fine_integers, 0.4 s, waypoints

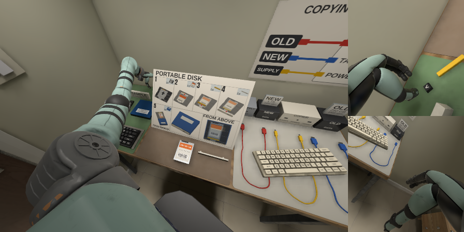R 300 -479 172, 0 0 -100, 100 0 0, 81, tips 13 -10 103, 18 89 104, 3 90 105. L 544 635 69, 0 -1 -100, -100 7 0, 26, tips 13 -20 104, 20 -59 105, 6 -59 105. Base. Head 39 43. Camera 130 52 550, 46 46 -76, 63 -77 -9
30003,-47875,17159,-22205,-22196,-11,8060,1261,-1039,10328,1783,8901,10427,339,8964,10527,54433,63457,6919,21377,-22854,95,2631,1289,-1984,10398,2034,-5886,10543,561,-5864,10498,0,0,0,6868,7536

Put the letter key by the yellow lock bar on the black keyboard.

29917,-47848,17185,-22204,-22195,-40,8060,1258,-1031,10331,1784,8896,10429,337,8960,10529,54727,63466,3634,21479,-22963,17,2595,1323,-1909,10415,2051,-5828,10545,562,-5868,10495,2,0,-3,6867,7536
